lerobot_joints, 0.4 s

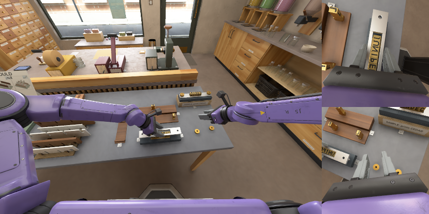R joints 169 27 -7 134 58 -9 74, 473 -235 997, 53 36 -77, 57 -82 0, 33. L joints 114 36 52 120 102 30 -26, 419 -3 919, 6 -59 -81, -100 -10 0, 41. Torso joints 744. Base. Camera 128 -1 1458, 66 -1 -75, -1 -100 0
{"right_j1.pos": 168.8, "right_j2.pos": 26.7, "right_j3.pos": -6.5, "right_j4.pos": 134.3, "right_j5.pos": 58.5, "right_j6.pos": -8.7, "right_j7.pos": 74.3, "right_grip.pos": 35, "left_j1.pos": 114.3, "left_j2.pos": 36.0, "left_j3.pos": 52.4, "left_j4.pos": 119.6, "left_j5.pos": 102.0, "left_j6.pos": 30.1, "left_j7.pos": -26.4, "left_grip.pos": 44, "t1.pos": 744.3, "forward.pos": 0.0, "left.pos": 0.0, "turn_left.pos": 0.0}

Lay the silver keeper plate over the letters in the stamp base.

{"right_j1.pos": 168.8, "right_j2.pos": 26.8, "right_j3.pos": -6.6, "right_j4.pos": 134.3, "right_j5.pos": 58.5, "right_j6.pos": -8.7, "right_j7.pos": 74.3, "right_grip.pos": 35, "left_j1.pos": 112.8, "left_j2.pos": 35.6, "left_j3.pos": 51.5, "left_j4.pos": 119.4, "left_j5.pos": 100.5, "left_j6.pos": 27.7, "left_j7.pos": -25.7, "left_grip.pos": 33, "t1.pos": 744.4, "forward.pos": -0.1, "left.pos": 0.0, "turn_left.pos": 0.0}
